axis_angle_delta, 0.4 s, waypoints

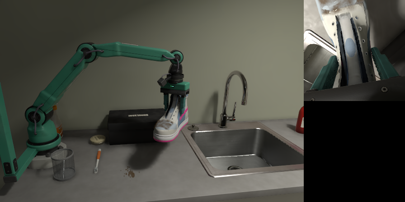R 565 -74 237, 0 0 -100, -79 61 0, 60. Camera 354 -912 542, 13 95 -30, 99 -14 0

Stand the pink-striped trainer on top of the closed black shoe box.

position: -5.9 13.0 0.0; rotation: 0.00 0.01 -1.00 27.7; gripper: 5.1
